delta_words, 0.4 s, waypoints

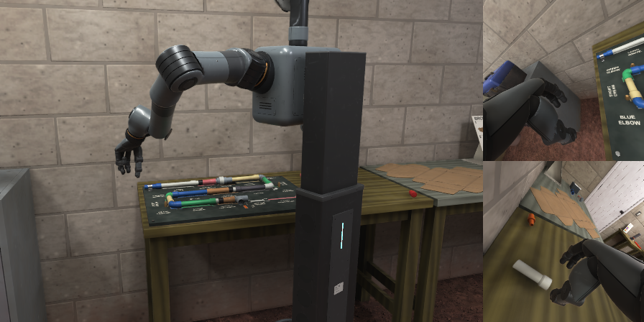R 439 476 1986, 1 100 -1, 99 -1 -14, 56, tips 17 11 123, 27 83 125, 6 83 124, -13 40 66. L -379 359 1369, -1 100 -1, 73 0 -68, 56, tips 16 -11 123, 27 -83 124, 6 -83 124, -13 -40 67. Base. Camera 543, 0 23 97, 100 0 0

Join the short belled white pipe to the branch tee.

R left 5 down 30 away 15 ccw 1 close 13t500507500i500493499m500493500r500500499 L right 1 open 1t501501501i500500500m500500500r500500500 B500500500
